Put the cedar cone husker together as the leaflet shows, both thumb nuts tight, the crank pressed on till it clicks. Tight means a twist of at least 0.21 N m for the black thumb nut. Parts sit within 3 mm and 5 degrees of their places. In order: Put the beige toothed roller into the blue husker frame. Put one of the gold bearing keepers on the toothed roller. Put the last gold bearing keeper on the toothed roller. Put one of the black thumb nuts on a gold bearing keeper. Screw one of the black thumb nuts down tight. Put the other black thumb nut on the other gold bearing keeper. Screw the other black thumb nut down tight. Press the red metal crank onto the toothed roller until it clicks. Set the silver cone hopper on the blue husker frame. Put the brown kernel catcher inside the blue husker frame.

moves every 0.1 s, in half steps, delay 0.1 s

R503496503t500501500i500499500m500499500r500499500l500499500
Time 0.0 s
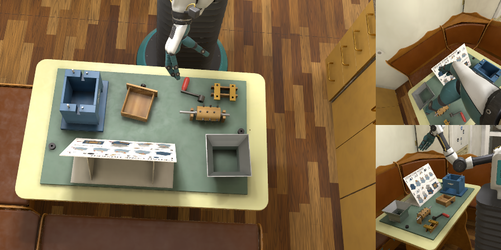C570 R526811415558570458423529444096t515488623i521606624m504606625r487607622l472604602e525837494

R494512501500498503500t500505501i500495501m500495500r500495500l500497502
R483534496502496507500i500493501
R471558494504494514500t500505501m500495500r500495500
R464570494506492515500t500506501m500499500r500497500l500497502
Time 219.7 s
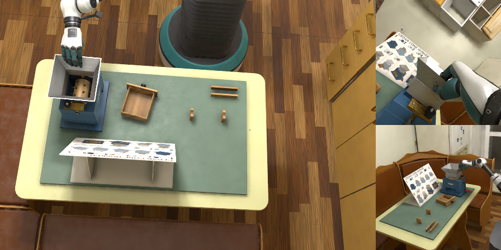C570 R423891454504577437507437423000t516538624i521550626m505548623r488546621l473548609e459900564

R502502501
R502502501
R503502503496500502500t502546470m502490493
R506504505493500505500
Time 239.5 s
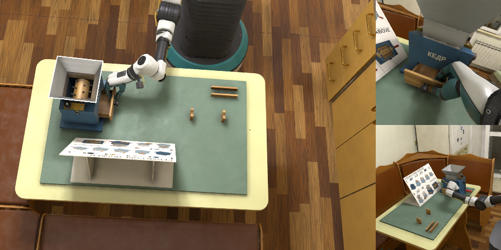C570 R453939442478590463402480510008t515535625i523558625m507557626r490543556l478541551e511915534

R503496503t500515495i499493498m499493497
Rt500505499i500498499m499497499
Rt500499500i500501500m500501500
Rt500497500i500503500m500503500
Rt500496500i500505500m501505500
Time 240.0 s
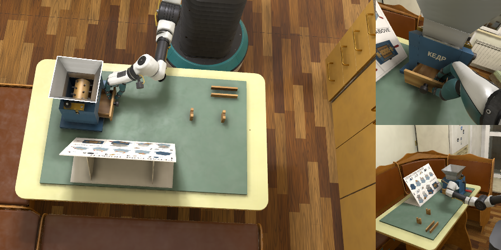C570 R453939442478590463402480510011t515533625i524560626m507559626r490543556l478541551e512915534

Rt500491499i500510500m500511499r500500503l500500503
Rt500493499i500506500m500508499r500499504l500499503
Rt500496500r500498507l501498506
R500496503m499500500r500499504
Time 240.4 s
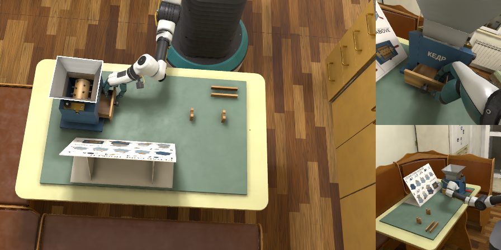C570 R453939442478590463402480510028t515525624i524568626m507568625r490542559l478540554e512915534

Rt500501500r500501503l500500503
R500494503r500500502l500500502
R503482503r500500502
R506468502
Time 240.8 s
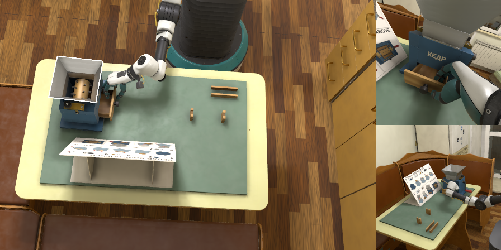C570 R453939442478590463402480510027t515526624i524568626m506568625r490541564l478539558e511915534

R509458502r500499501l501500501
R509458502r500499501
R509460502r500499501
R506466502
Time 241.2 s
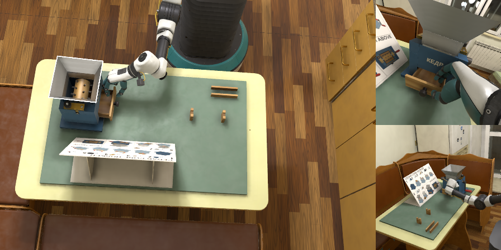C570 R454932442478590463403480510027t515526624i524568626m506568625r490540565l479539559e512914533

R504476501
R503488503
hold
hold
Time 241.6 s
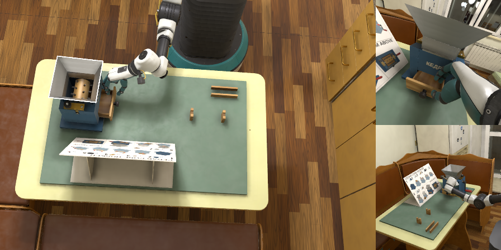C570 R455929442478590463402480510027t515526624i524568626m506568625r490540566l479539560e512913532

hold
R505492497503492505500t500505500i500494500m500495500
R509488489510484510500
R511486486513478513500t500505500i500494500m500495500
R511486486513476516500t500504500i500494500m500495500
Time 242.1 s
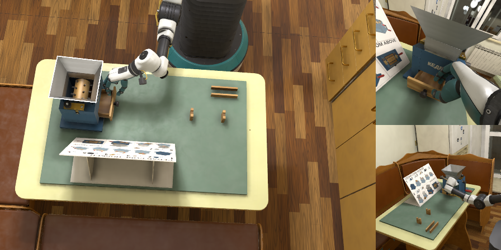C570 R455928441477591465403477504019t515529624i524564626m506564626r490540566l479539560e513913532

R514488489513476519500t500504500i500494500m500495500
R516490487516474521500t500504500i500493500m500494500
R519492487517474524500t500505500i500493500m500494500
R520496488517476524500t500505500i500494500m500494500
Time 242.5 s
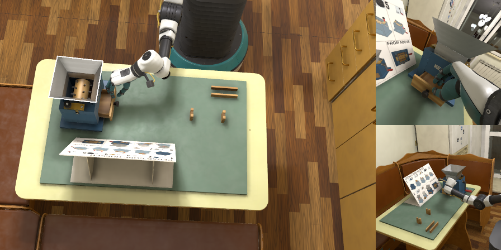C570 R457926438471591470407466485008t515534624i524556626m506558626r490540566l479539560e514913532

R523502490515478525500t500505500m500495500
R526504490517478527500t500505500
R528508491517478527500t500501499i500499499m500499499
R528508491518478525500t501512495i498494497m500494496r500500499l500500499
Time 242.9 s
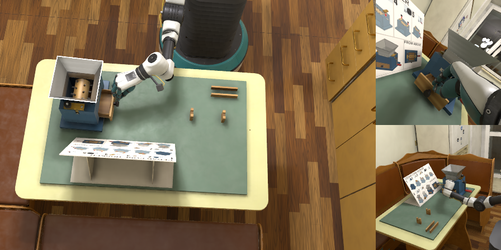C570 R461927436460588475418453466000t515540625i524550626m506551626r490540566l479539560e517915533

R526514493518478525500t503528487i496487494m499486492r500500497l500500498
R526518493520480526500t503524489i497491495m499489494l501500497
R525520495520480526500t503515495i499496498m500495498r500500497
R521524496520482524500t501504498i501500499m500499500r500500497l501500497
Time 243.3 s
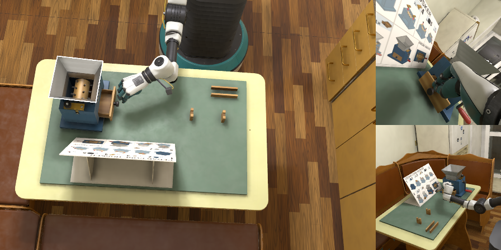C570 R466930434448583480434446448000t514543623i523547625m505548624r490540563l479539558e519918535

R514532499516484518500t500501500i501500500m500501501r500500497
R508536499510488513500t500501499r500500497l500500498
R503540503507494508500r500501499l500501499
R500534503r499502500
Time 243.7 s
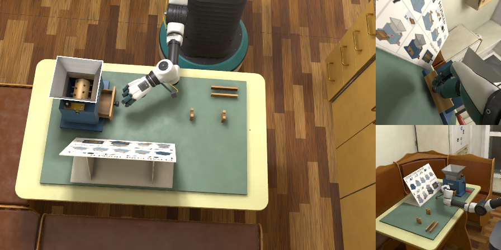C570 R468938433439577483449445434000t515542624i524550625m506550625r490540559l479539554e520922537

R499520502l500501500
hold
hold
Ri499499499m500499499l500500501
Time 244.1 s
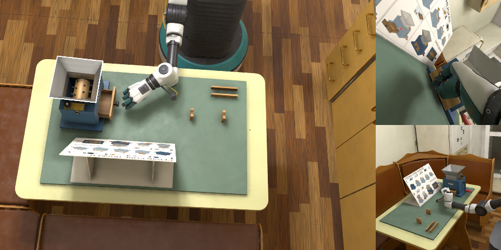C570 R468942433438577483449445434000t515541623i524550625m506550625r490542560l479541554e520922537

Rr500500501
Ri499498499
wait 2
R500494503
R497494503t500503500
R495494503m500499500
R492494504
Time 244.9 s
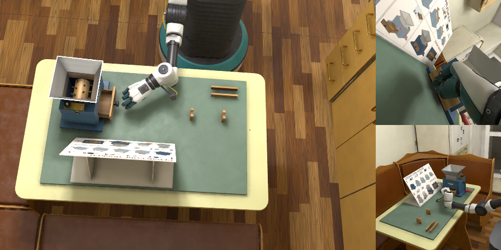C570 R468942433438577483449445434000t515541623i524550625m506550625r490541561l478541555e520922537

R492494504497500500500t500503499
R492494504
R492496504
R492496504m500498499
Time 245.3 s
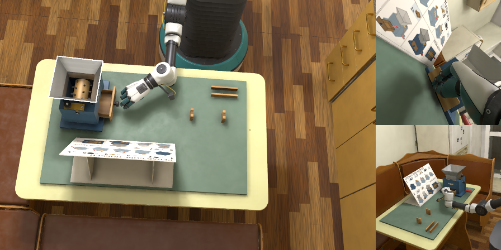C570 R466942433438577483449444435000t515542624i524550625m506550625r490541561l478541555e519922537

R490496502
R490496502
R490496502
R489496504
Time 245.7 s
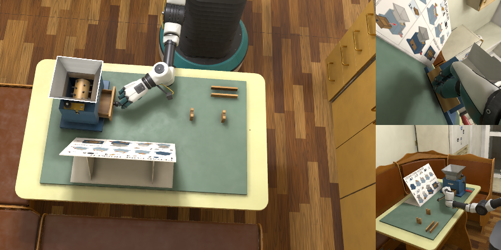C570 R463942433438577482449444435000t515542624i524550625m506550625r490541561l478541555e518922537

R489496504
R489494504
R490494502
R489494504
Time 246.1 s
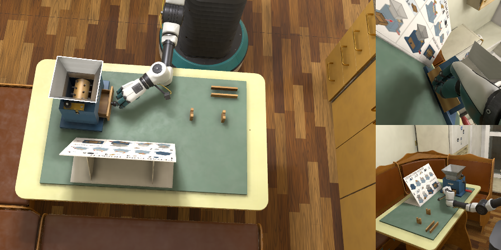C570 R461942433438577482449444435000t515542624i524550625m506550625r490541561l478541555e516921537

R491496505
R491496505
R490496502
R487496503m500499500
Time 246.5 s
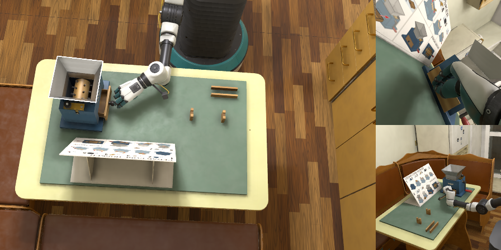C570 R459942434438577482449444435000t515542624i524550625m506550625r490541561l478541555e515921537

R487496503
R489496504
R489494504
R489494504
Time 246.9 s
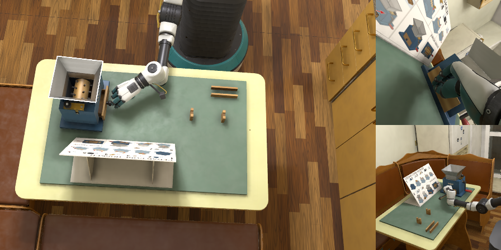C570 R456942434438577482449444435000t515541624i524550625m506550625r490541561l478541555e513921537

R489494504
R491496505
R492496504
R492496504
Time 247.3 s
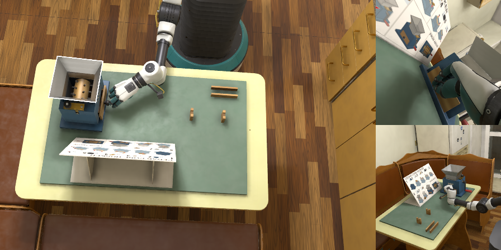C570 R454942434438577482449444435000t515541624i524550625m506550625r490541561l478541555e512921537

R493494502
R495496503
R495496503
R495496503t500502499
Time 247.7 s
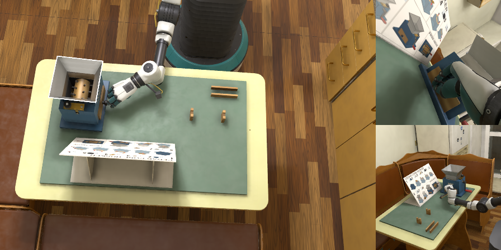C570 R452942434438577482449444435000t515541624i524550625m506549625r490541561l478541555e511920537

R502496504
hold
hold
hold
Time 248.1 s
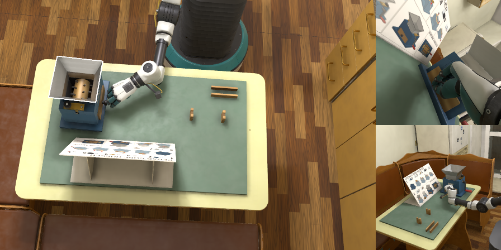C570 R452942434438577482449444435000t515541624i524550625m506549625r490541561l478541555e511920537

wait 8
R520488501t500502499i500499500m500501500
R537480499t499489502i502512503m501514503r500499501l501499501
R552472499502496501500t499464503i503534504m501533505r500499503l501499503
R552468499503490503500t500450500i501546501m500550501r500499505l500499504
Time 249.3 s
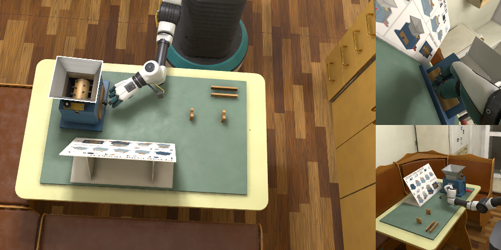C570 R456940434438577482449444434008t514535625i525557627m507558627r490541561l479540556e514921537

R540468502504480501500t501460496i501541496m499537498l500499503
R523468506507470501500t501479496i497523495m499523495
R514470509507464503500
R512466510506462505500
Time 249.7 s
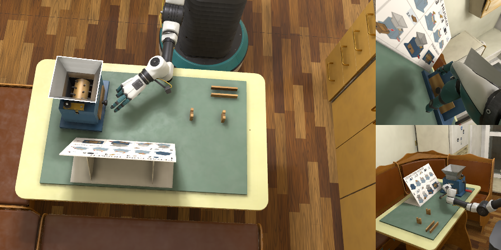C570 R463934434441577476461447425096t515489623i525604625m506604626r490540566l478539559e515927542

R512466510506464505500
R510464510506464505500
R507466513505462507500
R506466515504460508500
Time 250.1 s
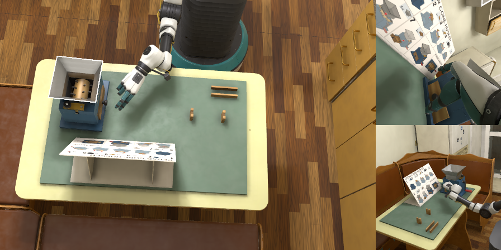C570 R465928435446576464483449416096t515487623i524605624m506606625r490540566l478539559e512931546

R506466515504460508500
R506466515502460507500
R507468516502460507500
R506468518504460508500
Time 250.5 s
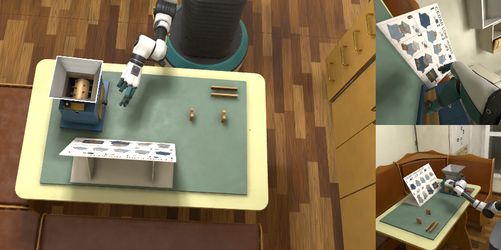C570 R466922437453574452510450414096t515487623i524605624m506606625r490540566l478539559e504932550

R507468516502462510500
R508470519502462510500
R508470519504462508500
R506468521504462508500
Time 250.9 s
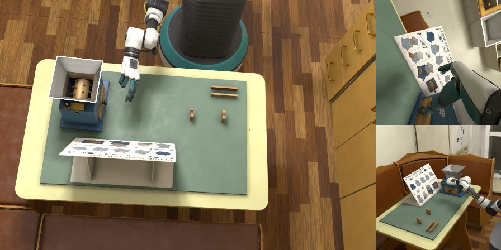C570 R468917440462572442536454419096t515487623i524605624m506606625r490540566l478539559e493931554

R506470521502464507500
R506474521502466507500
R508478519501470506500
R507478516501476506500
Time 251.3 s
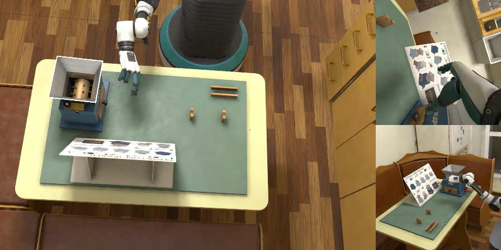C570 R469913443472571436555457428096t515487623i524605624m506606625r490540566l478539559e485927557

R504486511500486503500
hold
hold
hold
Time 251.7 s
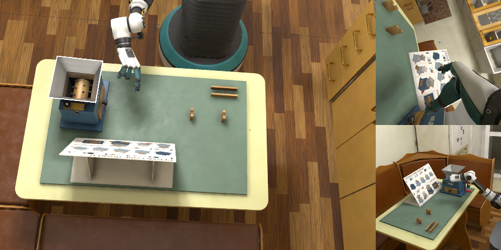C570 R470910445478571433564459435096t515487623i524605624m506606625r490540566l478539559e480925558

hold
hold
hold
hold
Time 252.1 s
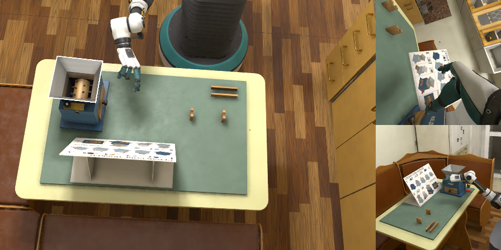C570 R470910445478571433564459435096t515487623i524605624m506606625r490540566l478539559e480925558

hold
hold
hold
hold
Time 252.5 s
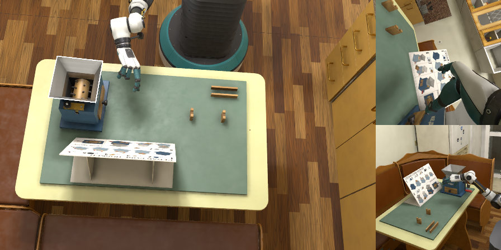C570 R470910445478571433564459435096t515487623i524605624m506606625r490540566l478539559e480925558

done
